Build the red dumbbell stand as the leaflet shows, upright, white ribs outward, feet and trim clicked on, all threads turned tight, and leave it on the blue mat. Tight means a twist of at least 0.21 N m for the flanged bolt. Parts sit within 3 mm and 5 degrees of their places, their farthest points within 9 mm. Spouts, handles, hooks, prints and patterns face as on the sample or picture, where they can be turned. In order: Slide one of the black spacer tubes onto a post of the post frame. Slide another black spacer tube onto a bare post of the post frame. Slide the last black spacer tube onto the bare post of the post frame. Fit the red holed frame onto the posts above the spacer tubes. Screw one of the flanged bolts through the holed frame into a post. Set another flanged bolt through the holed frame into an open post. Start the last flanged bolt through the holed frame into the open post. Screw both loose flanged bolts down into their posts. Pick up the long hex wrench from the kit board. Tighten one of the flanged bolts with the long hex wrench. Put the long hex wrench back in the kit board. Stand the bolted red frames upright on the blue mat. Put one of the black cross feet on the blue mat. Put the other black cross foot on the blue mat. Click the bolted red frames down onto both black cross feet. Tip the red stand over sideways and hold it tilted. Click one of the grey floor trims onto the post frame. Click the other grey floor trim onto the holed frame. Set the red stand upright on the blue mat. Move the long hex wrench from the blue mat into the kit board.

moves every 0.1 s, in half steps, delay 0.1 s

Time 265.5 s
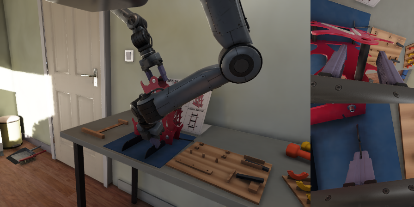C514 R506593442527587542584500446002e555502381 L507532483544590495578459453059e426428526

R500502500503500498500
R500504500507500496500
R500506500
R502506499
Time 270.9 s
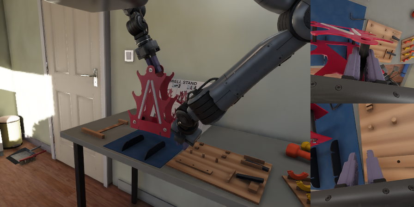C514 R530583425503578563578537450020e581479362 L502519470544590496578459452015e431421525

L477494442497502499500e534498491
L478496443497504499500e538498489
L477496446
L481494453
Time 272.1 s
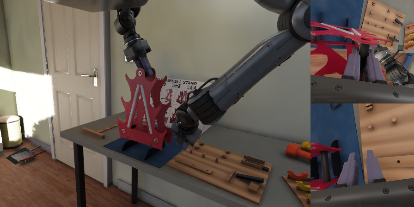C514 R530583425503578563578537450020e581479362 L494521449544589494577459451015e447424519

hold
hold
hold
hold
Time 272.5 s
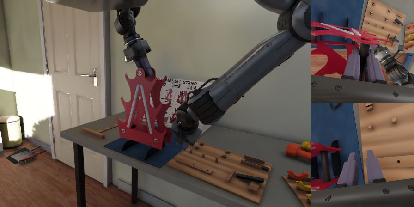C514 R530583425503578563578537450020e581479362 L494521449544589494577459451015e447424519

hold
hold
hold
L499494503
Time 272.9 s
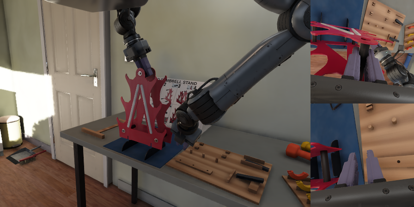C514 R530583425503578563578537450020e581479362 L494521449544590494577459451015e447424519

L499496503
L499496503
L498494501
hold
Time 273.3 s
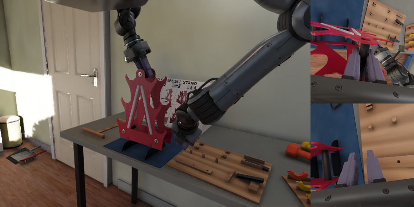C514 R530583425503578563578537450020e581479362 L494522449544590494577459451015e446425519

L498492501
hold
hold
L500494500499502498500
L500496500
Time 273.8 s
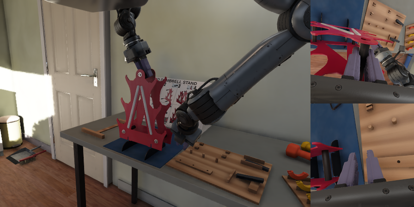C514 R530583425503578563578537450020e581479362 L494523449544589494576459451015e446426520

L498502501
L498506501
L498504501
L501500502
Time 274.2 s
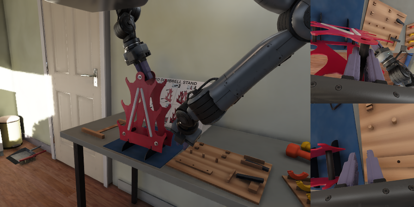C514 R530583425503578563578537450020e581479362 L494525449545589494576458451015e445429520

hold
L498492501
hold
hold
L497492502
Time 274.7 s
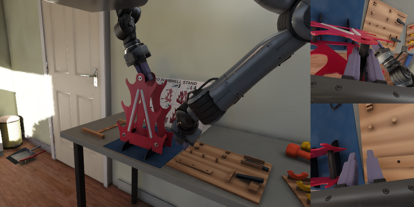C514 R530583425503578563578537450020e581479362 L494526449544589494576459451015e445429520

L497494502
hold
hold
hold
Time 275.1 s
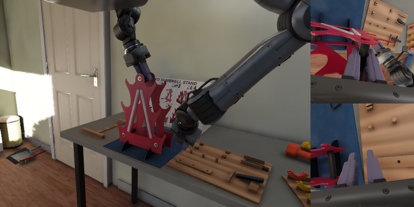C514 R530583425503578563578537450020e581479362 L494526449544589494577459451015e445430520

L498490501
hold
hold
hold
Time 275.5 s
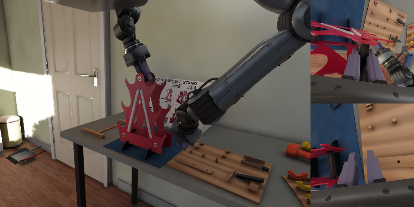C514 R530583425503578563578537450020e581479362 L494526449545589494576459451015e444430520

hold
hold
L499494503
L499498503
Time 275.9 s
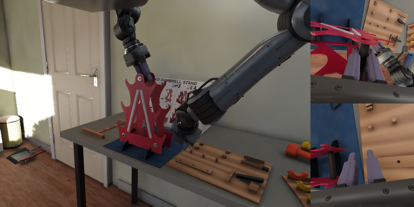C514 R530583425503578563578537450020e581479362 L494526449544589494576459451015e444430520

L498502501
L500504500
Re500498500 L500508500e505508497
Re500498500 L498510501e503510498
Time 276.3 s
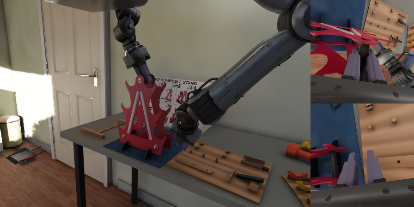C514 R530583425503578563578537450020e581479362 L494529449545589494576458451015e444433520

Re500498500 L497510502e498512501
Re500498500 L498508504e497512499
L497516502e494508501
Re500498500 L494522501e496522500
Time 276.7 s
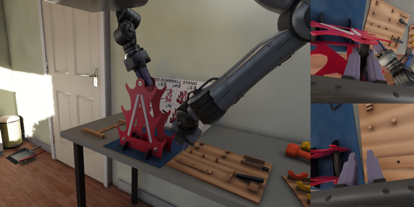C514 R530583426503578563578537450020e581479362 L495531449545589494576458451015e444434520

L494526501e493520500
L492530502501500502500e495522499
hold
hold
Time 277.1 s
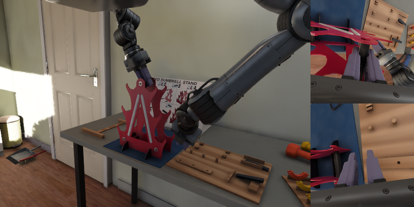C514 R530583426503578563578537450020e581479362 L495531449546589493576457451015e442434521

hold
L492526502
L492522502
L492512502
L492500502
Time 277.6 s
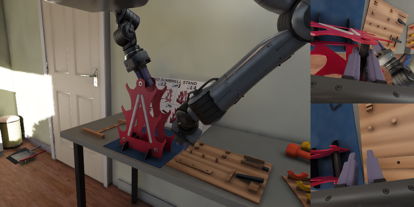C514 R530583426503578563578537450020e581479362 L495531449546589493576457451015e442434521

L492488502
L494478501
L497474499
L502476499
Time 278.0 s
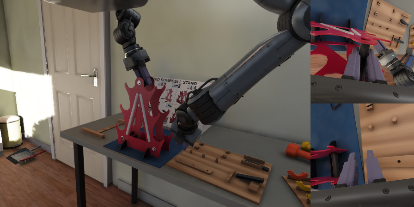C514 R530583425503578563578537450020e581479362 L493529449543590494577460451015e445431520

L503482501
hold
hold
hold
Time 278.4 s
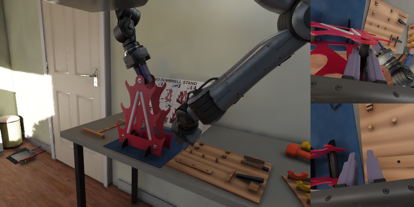C514 R530583425503578563578537450020e581479362 L494528449544590494577459451015e444431520

hold
R501500502
hold
hold
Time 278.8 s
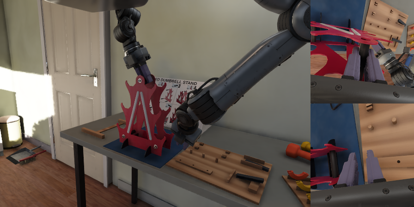C514 R530583425503578563578537450020e581479362 L494528449544589494577459451015e444431520

hold
hold
hold
hold
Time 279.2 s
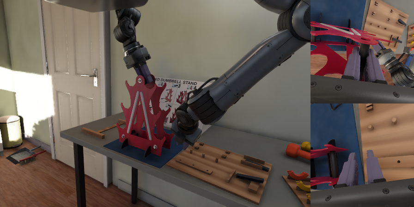C514 R530583425503578563578537450020e581479362 L494528449545589494576459451015e444431520

hold
hold
hold
R498498504499498505512
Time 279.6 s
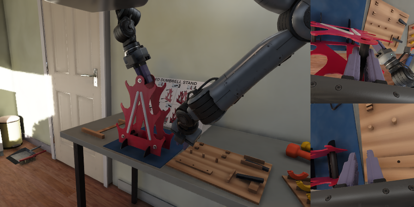C514 R530583425503578563578537450020e581479362 L494528449544589494577459451015e444431520

R494498506498494513500
R491494508497488523500
R485490509494482532500
R479486512490476546500
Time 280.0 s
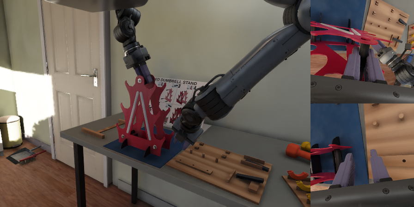C514 R527582427485579560575548456032e586473362 L494528449544590494577459451015e444431520

R473482514488472554500
R472480512488472554500
R474484511488476549500
R470500516491482536500
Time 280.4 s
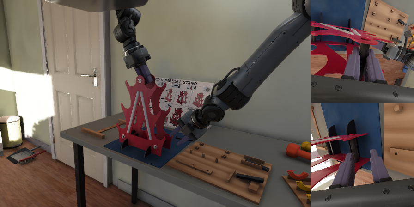C514 R521578429445569547560572464032e590467368 L494528449544589494577459451015e444431520

R462516523495488522500e489526551
R455530527497494511500
R459538529
R462538525
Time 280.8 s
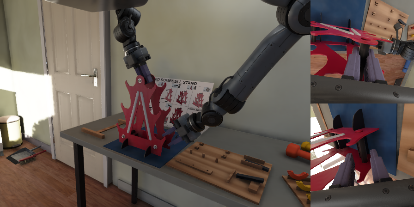C514 R513584435436564542554577465032e586474377 L494528450544589494577459451015e444431520

R468532521500500500500
R477524516
R486516511
R492508507
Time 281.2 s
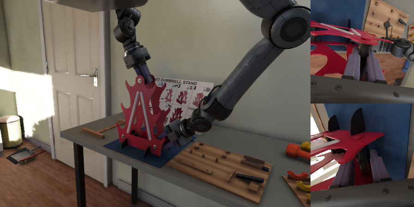C514 R507590439435564542553577465032e581480382 L494528449544589494577459451015e444431520

hold
hold
hold
hold
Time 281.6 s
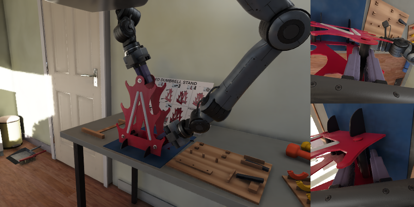C514 R506590439436564542554577465032e581480382 L494528449544589494577459451015e444431520

hold
R503500501
R504500502
hold
